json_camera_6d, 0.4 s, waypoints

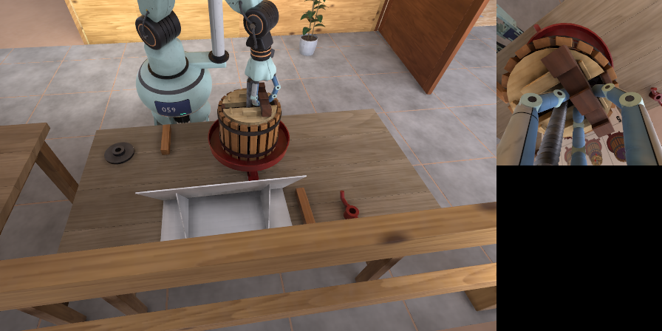R 40 -222 909, 2 64 77, 61 60 -52, 33, tips 0 -22 146, 27 15 147, -18 9 144. Base. Camera 809, 2 -65 -76
{"arm": {"position": [0.040, -0.222, 0.909], "rotation": [0.796, -0.476, 0.374, 0.605, 0.602, -0.521], "gripper": 0.033, "thumb": [0.000, -0.022, 0.146], "index": [0.027, 0.015, 0.147], "middle": [-0.018, 0.009, 0.144]}, "base": [0.000, 0.000, 0.000]}

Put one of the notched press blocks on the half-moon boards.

{"arm": {"position": [0.040, -0.221, 0.910], "rotation": [0.796, -0.476, 0.373, 0.605, 0.602, -0.522], "gripper": 0.037, "thumb": [0.000, -0.025, 0.146], "index": [0.030, 0.016, 0.147], "middle": [-0.022, 0.011, 0.145]}, "base": [0.000, 0.000, 0.000]}
